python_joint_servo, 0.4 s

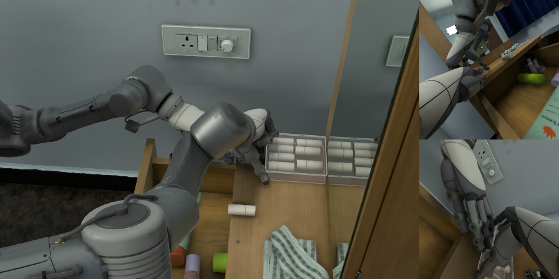R joints 94 -1 -101 71 51 -30 29, 613 340 640, 42 1 -91, 8 100 4, 73, tips 8 -13 132, 18 104 136, 7 47 71, -10 45 62. L joints -10 24 10 129 50 -58 -16, 515 346 585, 41 -24 -88, -82 33 -47, 36, tips 30 -105 101, 28 -152 108, 6 -161 116, -19 -153 108. Torso joints 451. Camera 594 -451 1547, -8 67 -74, 99 10 -2
right.servo_j([1.634, -0.014, -1.759, 1.242, 0.883, -0.517, 0.513])
right.gripper.move(0.073)
right.move_thumb(0.008, -0.013, 0.132)
right.move_index(0.018, 0.104, 0.136)
right.move_middle(0.007, 0.047, 0.071)
right.move_ring(-0.010, 0.045, 0.062)
left.servo_j([-0.170, 0.417, 0.182, 2.256, 0.879, -1.017, -0.280])
left.gripper.move(0.036)
left.move_thumb(0.030, -0.105, 0.101)
left.move_index(0.028, -0.152, 0.108)
left.move_middle(0.006, -0.161, 0.116)
left.move_ring(-0.019, -0.153, 0.108)
torso.move(0.451)

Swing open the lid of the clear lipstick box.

right.servo_j([1.643, -0.018, -1.776, 1.219, 0.937, -0.482, 0.459])
right.gripper.move(0.058)
right.move_thumb(0.011, 0.042, 0.134)
right.move_index(0.019, 0.056, 0.133)
right.move_middle(0.007, 0.048, 0.069)
right.move_ring(-0.011, 0.046, 0.060)
left.servo_j([-0.136, 0.413, 0.189, 2.252, 0.880, -1.028, -0.274])
left.gripper.move(0.039)
left.move_index(0.029, -0.156, 0.104)
left.move_middle(0.003, -0.170, 0.105)
left.move_ring(-0.021, -0.158, 0.102)
